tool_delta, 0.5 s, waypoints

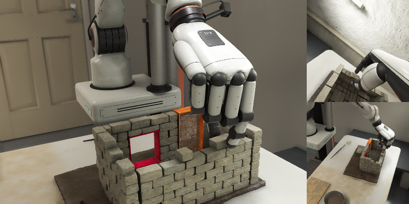R 112 231 521, -1 100 0, 44 0 -90, 12, tips 23 43 177, 25 87 179, 9 64 89, -15 60 80, -32 59 73. Camera 362, -1 31 95, 100 4 0

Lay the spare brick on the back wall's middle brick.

R500483424500500500542t499470499i497531499m500498516r500497510l501497511
